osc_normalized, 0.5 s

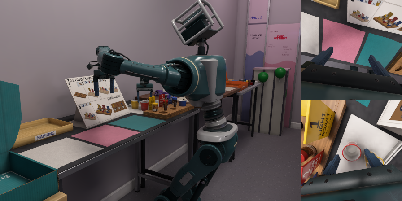R 507 -214 914, -1 1 -100, 82 57 0, 76. L 452 268 1044, 0 0 -100, 0 -100 0, 110. Base. Camera -446 1303 1263, 50 -84 -19, -86 -51 0

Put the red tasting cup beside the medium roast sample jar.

[0.001, 0.001, -0.070, 0.000, 0.000, 0.000, -0.38, 0.000, 0.000, 0.000, 0.000, 0.000, 0.000, -1.00, 0.000, 0.000, 0.000]
